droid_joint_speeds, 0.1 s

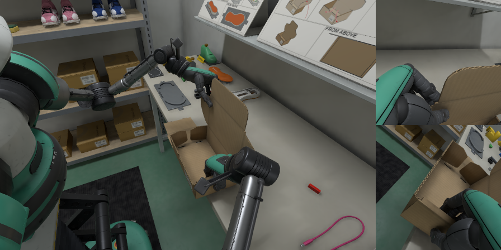R joints 58 41 -47 99 88 -81 -46, 479 -98 881, 0 -2 -100, -2 100 -2, 6, tips 16 44 121, 21 65 125, 4 65 124, -13 65 121, -27 64 109. L joints 48 38 -22 108 65 -68 52, 568 94 1024, -2 -74 -67, -100 2 0, 0, tips 15 -35 125, 21 -49 125, 4 -51 124, -13 -50 122, -27 -48 109. Torso joints 219. Base. Camera 305 -367 1371, 27 72 -64, 92 -38 -4

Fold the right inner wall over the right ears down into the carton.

[0.00, 0.00, 0.00, 0.00, 0.00, 0.00, 0.00, 1.00, 0.000, 0.000, 0.000, 0.000, 0.000, 0.000, 0.000, 0.000, 0.000, 0.000, 0.000, 0.000, 0.000, 0.000, 0.000, 0.00, 0.00, 0.00, 0.00, 0.00, 0.00, 0.00, 0.96, 0.003, 0.023, 0.003, 0.000, -0.051, 0.016, 0.000, -0.016, 0.000, 0.000, 0.000, 0.000, -0.005, -0.024, 0.001, 0.000, 0.000, 0.000, 0.00]
